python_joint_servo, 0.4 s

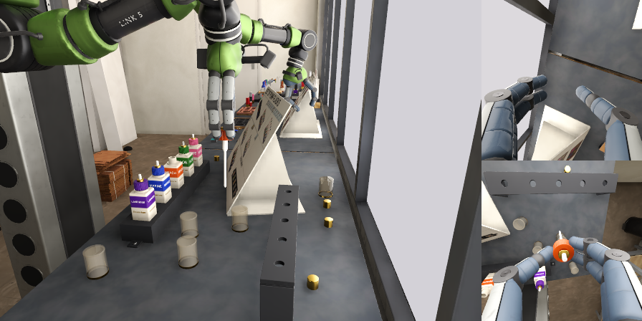R joints -2 -5 115 32 -108 98, 420 -179 253, 1 -17 -99, 6 -98 17, 19, tips 0 -18 144, 12 18 146, -12 18 146. L joints 37 34 49 -7 -103 -29, 553 559 180, 34 -1 -94, -93 -17 -34, 40, tips 0 29 146, 12 -28 147, -12 -28 147. Torso joints 819. Base. Camera 550 -711 377, -18 93 -32, 98 18 -2
right.servo_j([-0.028, -0.087, 2.005, 0.557, -1.886, 1.719])
right.gripper.move(0.019)
right.move_thumb(0.000, -0.018, 0.144)
right.move_index(0.012, 0.018, 0.146)
right.move_middle(-0.012, 0.018, 0.146)
left.servo_j([0.651, 0.599, 0.855, -0.114, -1.792, -0.513])
left.gripper.move(0.040)
left.move_thumb(0.000, 0.029, 0.146)
left.move_index(0.012, -0.028, 0.147)
left.move_middle(-0.012, -0.028, 0.147)
torso.move(0.819)
base.move(0.000, 0.000, 0.000)

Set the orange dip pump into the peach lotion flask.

right.servo_j([-0.432, -0.213, 2.177, 0.562, -1.878, 1.878])
right.gripper.move(0.004)
right.move_thumb(0.000, -0.007, 0.140)
right.move_index(0.012, 0.010, 0.144)
right.move_middle(-0.012, 0.007, 0.143)
left.servo_j([0.651, 0.599, 0.854, -0.113, -1.791, -0.513])
left.move_thumb(0.000, 0.029, 0.145)
left.move_index(0.012, -0.029, 0.147)
